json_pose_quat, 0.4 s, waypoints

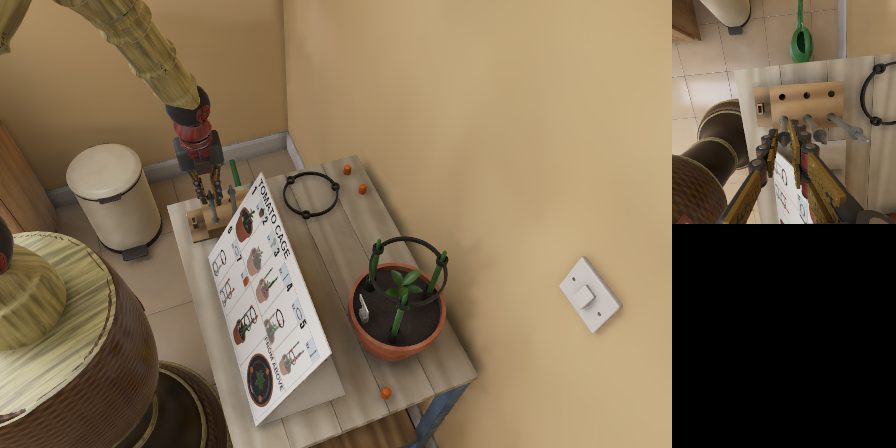R 466 95 839, 1 1 -100, 90 -44 0, 16. Base. Camera 104 -633 1838, 42 39 -82, 72 -70 4
{"arm": {"position": [0.466, 0.095, 0.839], "rotation": [0.001, -0.847, -0.531, -0.004], "gripper": 0.016}, "base": [0.000, 0.000, 0.000]}

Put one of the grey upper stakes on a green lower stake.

{"arm": {"position": [0.462, 0.065, 0.953], "gripper": 0.000}}
